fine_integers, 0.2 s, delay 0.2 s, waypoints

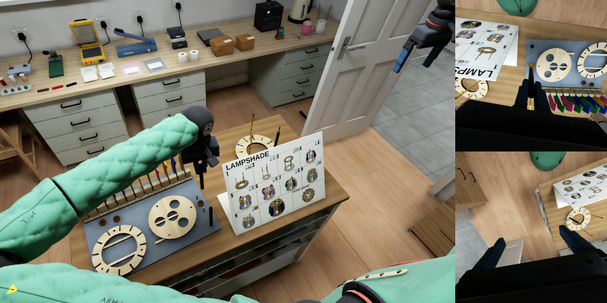R 631 -390 535, 0 0 -100, 0 100 0, 110. L 605 315 292, 1 -1 -100, 0 100 -1, 12. Base. Camera 107 410 970, 61 -22 -76, -31 -95 3
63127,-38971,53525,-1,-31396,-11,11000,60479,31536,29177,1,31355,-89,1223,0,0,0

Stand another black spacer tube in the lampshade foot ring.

63080,-38956,53530,0,-31405,-4,11000,65801,26253,34918,-3,31427,22,891,-47,29,1
